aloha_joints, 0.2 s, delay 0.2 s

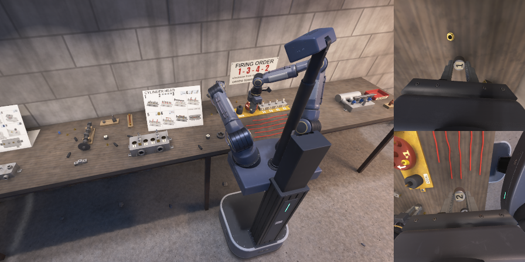R joints -12 31 28 105 -33 64 -33, 384 -27 193, 0 1 -100, -100 0 0, 29. L joints -1 70 15 50 -37 68 102, 646 122 31, 0 0 -100, 98 -20 0, 29. Torso joints 573. Base. Camera -630 591 1037, 72 -16 -68, -23 -97 -2
[-0.014, 1.227, 0.266, 0.871, -0.649, 1.184, 1.773, 0.26, -0.209, 0.535, 0.496, 1.840, -0.577, 1.122, -0.567, 0.26, 0.573, 0.000, 0.000, 0.000]

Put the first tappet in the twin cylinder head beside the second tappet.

[-0.023, 1.198, 0.268, 0.871, -0.639, 1.213, 1.768, 0.00, -0.209, 0.534, 0.496, 1.840, -0.577, 1.122, -0.567, 0.00, 0.573, 0.000, 0.000, 0.000]
